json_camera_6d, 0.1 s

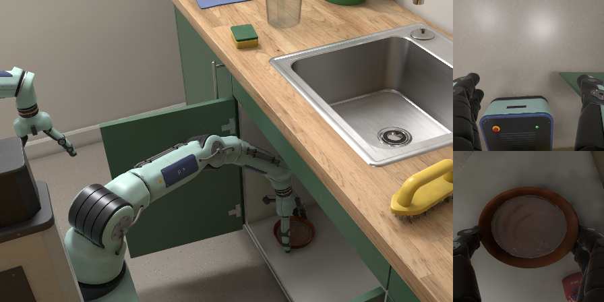R 242 286 2045, 25 82 52, 37 -57 73, 139, tips 0 -83 177, 15 78 178, -15 80 178. L -593 25 1856, 6 80 60, 93 -26 25, 152, tips 0 92 177, 15 -91 178, -15 -91 178. Camera 1492, -6 -80 -60
{"right": {"position": [0.242, 0.286, 2.045], "rotation": [-0.896, -0.008, 0.445, 0.368, -0.575, 0.731], "gripper": 0.139, "thumb": [0.000, -0.083, 0.177], "index": [0.015, 0.078, 0.178], "middle": [-0.015, 0.080, 0.178]}, "left": {"position": [-0.593, 0.025, 1.856], "rotation": [-0.356, -0.540, 0.763, 0.932, -0.260, 0.251], "gripper": 0.152, "thumb": [0.000, 0.092, 0.177], "index": [0.015, -0.091, 0.178], "middle": [-0.015, -0.091, 0.178]}}

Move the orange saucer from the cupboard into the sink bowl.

{"right": {"position": [0.241, 0.269, 2.035], "rotation": [-0.896, -0.009, 0.445, 0.369, -0.574, 0.731], "gripper": 0.125, "thumb": [0.000, -0.061, 0.181], "index": [0.015, 0.062, 0.182], "middle": [-0.015, 0.063, 0.181]}, "left": {"position": [-0.593, 0.025, 1.856], "rotation": [-0.356, -0.540, 0.763, 0.932, -0.261, 0.250], "gripper": 0.152, "thumb": [0.000, 0.092, 0.177], "index": [0.015, -0.091, 0.178], "middle": [-0.015, -0.091, 0.178]}}
